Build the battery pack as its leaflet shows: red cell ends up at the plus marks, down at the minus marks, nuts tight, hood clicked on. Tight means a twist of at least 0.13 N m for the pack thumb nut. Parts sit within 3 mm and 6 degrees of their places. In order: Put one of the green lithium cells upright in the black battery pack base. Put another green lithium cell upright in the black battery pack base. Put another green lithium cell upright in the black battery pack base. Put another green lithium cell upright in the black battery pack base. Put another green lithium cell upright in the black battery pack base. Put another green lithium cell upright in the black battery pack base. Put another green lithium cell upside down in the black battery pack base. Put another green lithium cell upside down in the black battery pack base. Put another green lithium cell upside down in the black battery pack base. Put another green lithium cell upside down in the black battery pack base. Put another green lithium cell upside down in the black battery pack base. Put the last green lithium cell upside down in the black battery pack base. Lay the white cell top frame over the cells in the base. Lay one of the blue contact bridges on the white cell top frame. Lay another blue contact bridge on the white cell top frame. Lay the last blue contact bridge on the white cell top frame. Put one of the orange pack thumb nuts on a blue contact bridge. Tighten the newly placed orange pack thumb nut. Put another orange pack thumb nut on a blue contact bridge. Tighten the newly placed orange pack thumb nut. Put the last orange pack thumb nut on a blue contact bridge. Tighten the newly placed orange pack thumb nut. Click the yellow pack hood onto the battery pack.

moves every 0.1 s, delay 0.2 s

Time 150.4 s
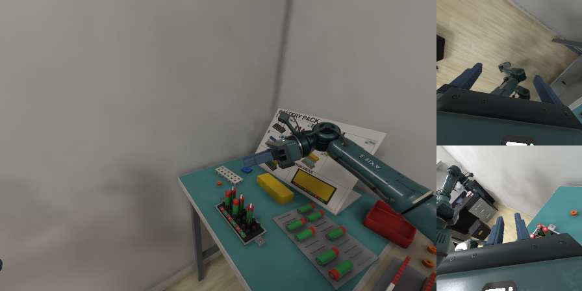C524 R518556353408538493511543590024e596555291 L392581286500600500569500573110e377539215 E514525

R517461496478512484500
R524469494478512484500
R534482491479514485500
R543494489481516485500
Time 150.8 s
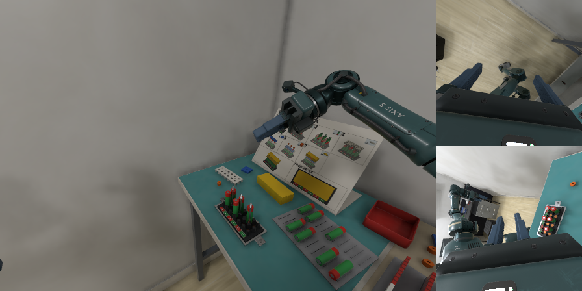C524 R525537351418557492537564567024e593535291 L392581286500600500569500573110e377539215 E514525

R549501488482517484500
R548504488482518485500
R543509489483519485500
R537518491484520485500e516492485
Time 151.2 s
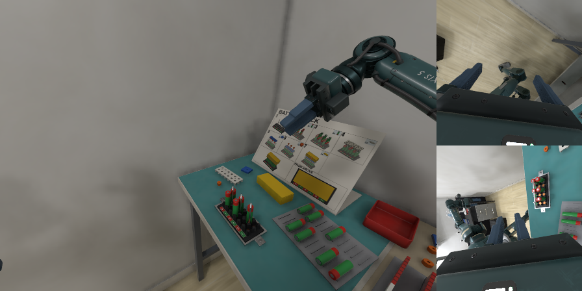C524 R541535347429570491562568540024e598529287 L392581286500600500569500573110e377539215 E514525

R526530494486521486500
R517540496487521486500
R512546498487522486500
R510548499488523486500
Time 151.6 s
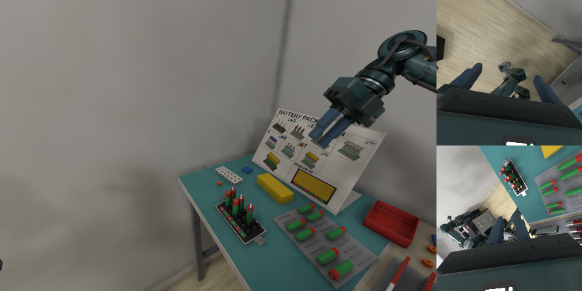C524 R557542343443582493582557502024e605527280 L392581287500600500569500573110e377539215 E514525

R510548499489524487500
R510547498490525487500
R510546498491525487500
R510546498492525488500
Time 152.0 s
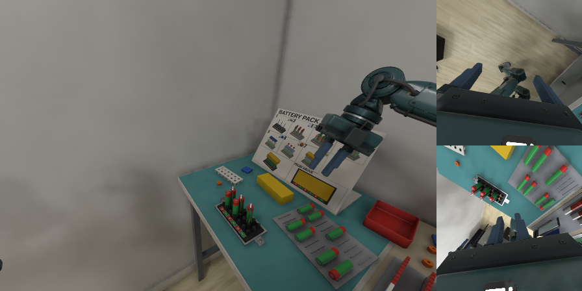C524 R562565342461592494585533459024e611531277 L392581286500600500569500573110e377539215 E514525

R510546499494526488500
R510545499495526488500
R509543498495525489500
R509539498496524490500e498505504
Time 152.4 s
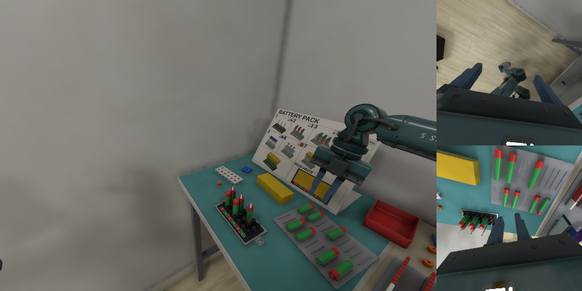C524 R567585341477597495567512427024e612535277 L392581286500600500569500573110e377539215 E514525

R506527499497517493500e498501502
R504516499498510496500
R502507500499504498500
hold
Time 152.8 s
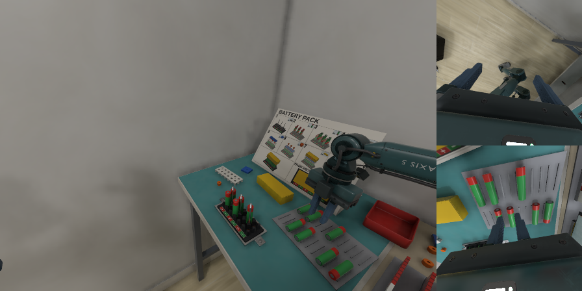C524 R570600341488599495544501410024e611537278 L392581286500600500569500573110e377539214 E514525

hold
hold
hold
R499509500
R499519500500501500500
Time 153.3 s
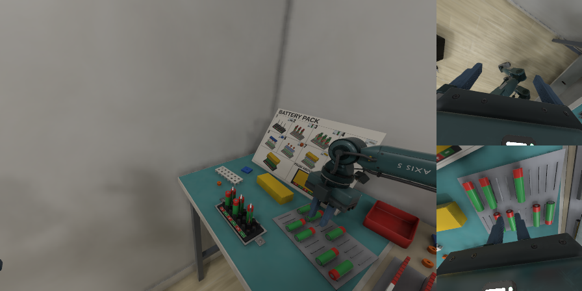C524 R570601341489599494542500409024e611537278 L392581286500600500569500573110e377539215 E514525

R500522499
R500517500
R500513500
R500510500
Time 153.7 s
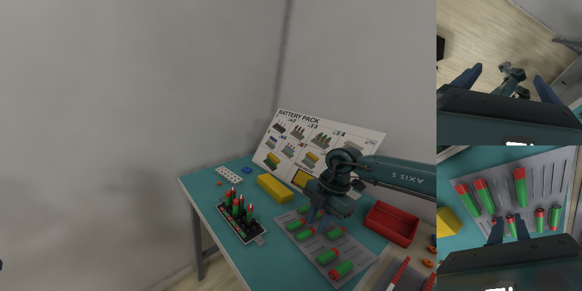C524 R570609341489599494541499409024e611541279 L392581286500600500569500573110e377539215 E514525

hold
hold
hold
R500500500500500500485
